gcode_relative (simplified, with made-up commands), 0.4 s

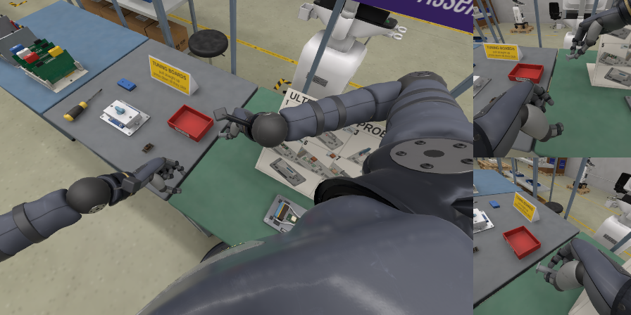R 440 -177 163, 23 37 -90, 86 -52 1, 0, tips 16 37 124, 16 60 126, 6 45 66, -10 42 59, -21 40 53. L 384 13 121, -31 -47 -82, -83 55 0, 25, tips 15 -19 125, 15 -74 125, 7 -44 74, -10 -40 66, -21 -39 60. Base. Head -28 61. Camera 113 -29 666, 42 -23 -88, -47 -88 0

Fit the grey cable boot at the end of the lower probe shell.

T1 G91 G1 X-0.5 Y-1.3 Z-0.6 A0.0 B0.0 C0.0 S0.0
T2 G91 G1 X0.2 Y-1.1 Z0.2
M100 (base) -65.0 5.8 -10.7
